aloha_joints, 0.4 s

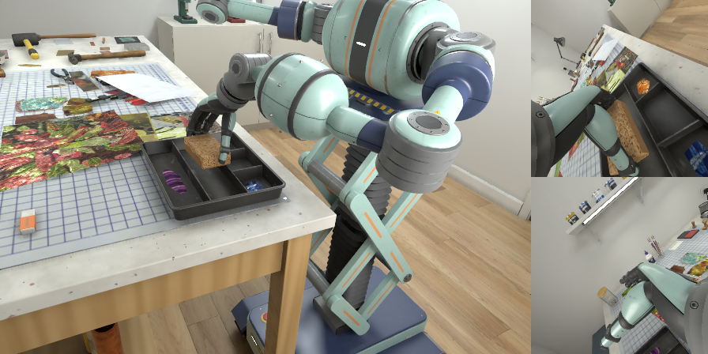R joints 92 43 -46 129 -126 92 -42, 510 -99 426, 54 77 -34, 80 -59 -9, 96, tips 15 -12 123, 21 106 124, 4 106 125, -13 107 122. L joints 78 37 -76 112 77 -60 -18, 505 21 71, 28 3 -96, -5 100 1, 96, tips 15 18 120, 21 -108 122, 4 -104 125, -12 -104 122. Torso joints 390. Camera 754 740 437, -41 -76 -50, -89 45 6
[1.359, 0.642, -1.332, 1.963, 1.345, -1.055, -0.314, 1.00, 0.015, 0.018, 0.120, 0.021, -0.108, 0.122, 0.004, -0.104, 0.125, -0.012, -0.104, 0.122, 1.609, 0.754, -0.800, 2.254, -2.196, 1.609, -0.729, 1.00, 0.015, -0.012, 0.123, 0.021, 0.106, 0.124, 0.004, 0.106, 0.125, -0.013, 0.107, 0.122, 0.390]

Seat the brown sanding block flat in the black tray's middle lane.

[1.348, 0.643, -1.333, 1.952, 1.375, -1.050, -0.368, 0.98, 0.014, 0.014, 0.121, 0.021, -0.107, 0.123, 0.005, -0.095, 0.126, -0.012, -0.101, 0.123, 1.608, 0.754, -0.800, 2.255, -2.196, 1.610, -0.729, 1.00, 0.015, -0.012, 0.123, 0.021, 0.106, 0.124, 0.004, 0.106, 0.125, -0.013, 0.107, 0.122, 0.390]
